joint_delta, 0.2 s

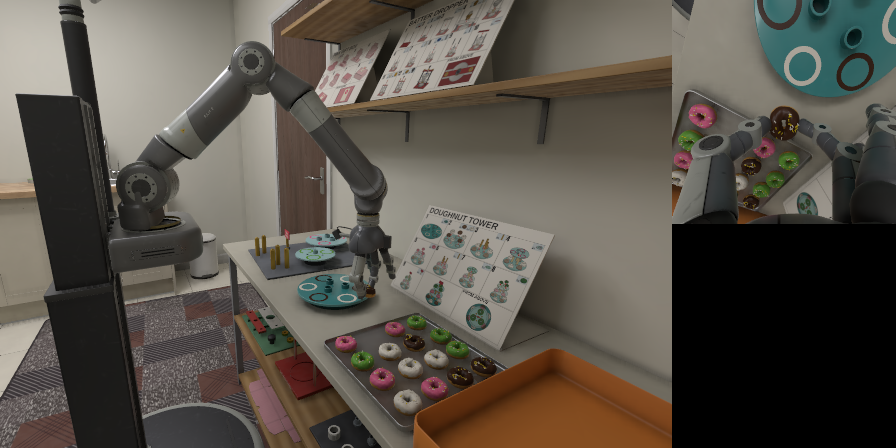R joints 17 39 -13 103 0 46 -79, 548 -252 852, 0 0 -100, 86 51 0, 33, tips 0 -29 175, 30 111 168, 0 27 178, -30 111 168. Torso joints 740. Base. Camera 52 -991 1246, 46 85 -24, 88 -48 0

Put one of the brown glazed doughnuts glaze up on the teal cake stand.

R446498501495494510555497t500501500i500504497m500499500r500504497 B500500500
